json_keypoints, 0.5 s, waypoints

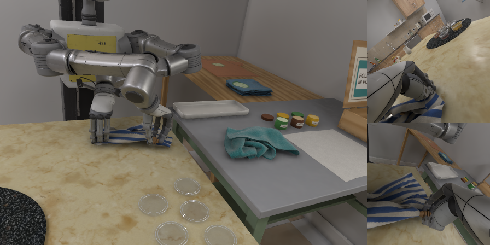R 708 62 797, 0 0 -100, -45 89 0, 15, tips 16 33 135, 28 62 136, 6 66 137, -11 55 131. L 627 -101 775, 16 -5 -99, -93 31 -17, 0, tips 19 -52 133, 28 -56 136, 6 -52 133, -11 -52 132. Base. Camera 1417 -284 1245, -76 48 -44, 48 87 13
{"right": {"points": [708.4, 62.1, 917.0, 715.8, 46.5, 797.0, 700.2, 77.4, 797.0], "thumb": [15.6, 33.1, 135.0], "index": [27.6, 61.7, 135.9], "middle": [6.1, 66.1, 136.8], "ring": [-11.0, 54.6, 131.1]}, "left": {"points": [608.5, -95.0, 893.0, 617.9, -98.2, 773.0, 636.6, -104.5, 776.3], "thumb": [19.0, -52.4, 132.5], "index": [28.0, -55.8, 136.1], "middle": [5.9, -52.3, 133.0], "ring": [-11.3, -51.6, 131.6]}, "base": [0.0, 0.0, 0.000]}

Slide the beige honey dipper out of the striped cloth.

{"right": {"points": [694.8, 62.1, 916.3, 699.0, 52.8, 796.3, 689.7, 71.2, 796.3], "thumb": [20.6, 69.8, 119.8], "index": [21.8, 41.7, 127.3], "middle": [5.8, 52.8, 130.4], "ring": [-11.0, 54.5, 131.1]}, "left": {"points": [595.1, -95.6, 886.2, 603.7, -98.2, 766.2, 622.5, -104.5, 769.3], "thumb": [19.8, -64.0, 127.6], "index": [22.2, -41.6, 130.0], "middle": [5.7, -50.7, 132.2], "ring": [-11.2, -51.2, 131.4]}, "base": [11.2, -0.1, 0.000]}
